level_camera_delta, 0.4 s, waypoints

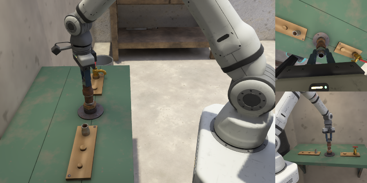R -191 493 759, 0 100 0, -49 0 87, 30. Base. Camera 647, 0 58 81, 100 -1 0

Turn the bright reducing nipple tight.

R500500500500583500514 B500500500
